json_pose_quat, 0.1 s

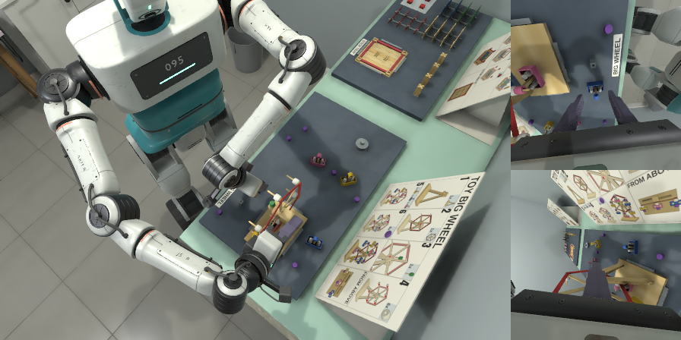R 570 28 186, -22 84 -50, 12 -48 -87, 0. L 374 43 80, -12 41 -91, -96 -30 0, 60. Base. Camera 744 -178 972, -39 24 -89, 60 80 -5
{"right": {"position": [0.570, 0.028, 0.186], "rotation": [0.496, -0.859, -0.109, 0.064], "gripper": 0.000}, "left": {"position": [0.374, 0.043, 0.080], "rotation": [0.129, -0.786, 0.579, 0.174], "gripper": 0.060}, "base": [0.000, 0.000, 0.000]}

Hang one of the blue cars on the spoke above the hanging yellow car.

{"left": {"position": [0.374, 0.043, 0.075], "rotation": [0.129, -0.786, 0.580, 0.174]}}
